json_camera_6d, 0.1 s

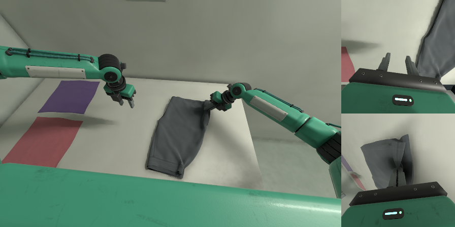R 205 -26 794, -55 38 75, 81 47 36, 3. L -202 -45 648, 1 51 86, 96 24 -14, 44. Base. Head 6 54. Camera 1483, 0 -58 -82
{"right": {"position": [0.205, -0.026, 0.794], "rotation": [0.214, -0.800, 0.561, 0.808, 0.468, 0.358], "gripper": 0.003}, "left": {"position": [-0.202, -0.045, 0.648], "rotation": [0.276, -0.829, 0.486, 0.961, 0.235, -0.145], "gripper": 0.044}, "base": [0.000, 0.000, 0.000], "head": [0.100, 0.950]}

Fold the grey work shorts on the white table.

{"right": {"position": [0.213, -0.023, 0.797], "rotation": [0.215, -0.798, 0.563, 0.728, 0.516, 0.452], "gripper": 0.000}, "left": {"position": [-0.202, -0.044, 0.648], "rotation": [0.276, -0.830, 0.485, 0.961, 0.236, -0.143], "gripper": 0.044}, "base": [0.000, 0.000, 0.000], "head": [0.099, 0.949]}
